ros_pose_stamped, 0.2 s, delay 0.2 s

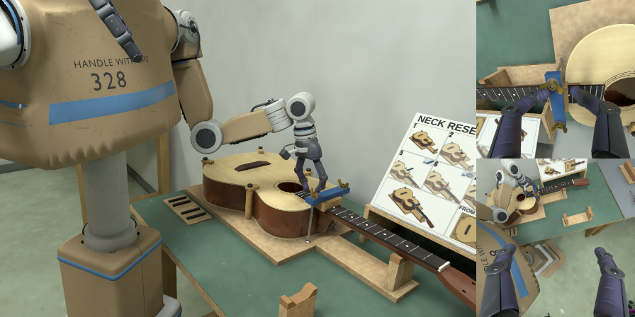R 230 -162 587, 32 46 -83, 69 -71 -13, 126, tips 0 -74 146, 0 74 147. L 417 352 192, 24 4 -97, -80 58 -18, 32, tips 0 32 146, 0 -16 142. Base. Camera 579 -573 612, -37 86 -35, 91 41 4
right_pose: {position: {x: 0.2305, y: -0.1619, z: 0.5869}, orientation: {x: -0.893, y: -0.342, z: -0.241, w: 0.165}}
right_gripper: {position: 0.1261}
right_thumb: {thumb_x: 0.0000, thumb_y: -0.0744, thumb_z: 0.1461}
right_index: {index_x: 0.0000, index_y: 0.0736, index_z: 0.1467}
left_pose: {position: {x: 0.4170, y: 0.3523, z: 0.1918}, orientation: {x: -0.457, y: 0.881, z: -0.039, w: 0.118}}
left_gripper: {position: 0.0319}
left_thumb: {thumb_x: 0.0000, thumb_y: 0.0321, thumb_z: 0.1460}
left_index: {index_x: 0.0000, index_y: -0.0164, index_z: 0.1423}
base: {forward: 0.0000, left: 0.0000, turn_left: 0.000}

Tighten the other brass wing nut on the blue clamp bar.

right_pose: {position: {x: 0.2328, y: -0.1644, z: 0.5862}, orientation: {x: -0.893, y: -0.342, z: -0.240, w: 0.166}}
left_pose: {position: {x: 0.4214, y: 0.3452, z: 0.1896}, orientation: {x: -0.456, y: 0.882, z: -0.040, w: 0.117}}
left_gripper: {position: 0.0840}
left_thumb: {thumb_x: 0.0000, thumb_y: 0.0318, thumb_z: 0.1459}
left_index: {index_x: 0.0000, index_y: -0.0703, index_z: 0.1436}
base: {forward: 0.0000, left: 0.0000, turn_left: -0.001}
